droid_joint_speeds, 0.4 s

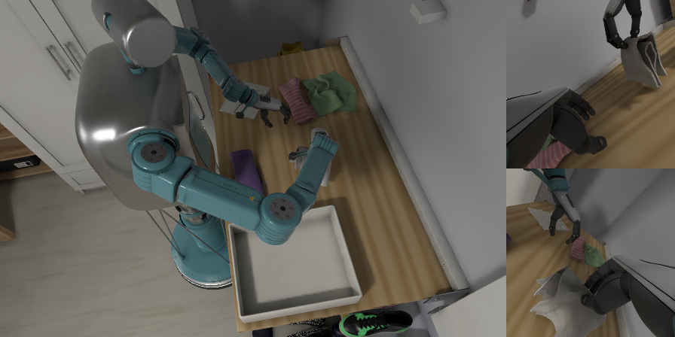R joints 76 37 -93 90 92 -36 -25, 493 -70 949, 4 9 -99, 33 94 10, 8, tips 14 37 123, 21 60 125, 4 62 125. L joints 31 47 -71 124 -6 -64 80, 403 134 892, 20 -15 -97, -97 8 -21, 44, tips 15 -17 124, 21 -76 125, 4 -77 125. Torso joints 388. Base. Camera 252 -715 1915, 2 55 -84, 98 -19 -11

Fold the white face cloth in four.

[0.00, 0.11, -0.04, 0.15, -0.82, 0.15, 1.15, 1.00, 0.000, 0.000, 0.000, 0.000, 0.000, 0.000, 0.000, 0.000, 0.000, 0.00, 0.00, 0.00, 0.00, 0.00, 0.00, 0.00, 0.54, 0.000, 0.000, 0.000, 0.000, 0.000, 0.000, 0.000, 0.000, 0.000, 0.000, 0.000, 0.000, 0.000]
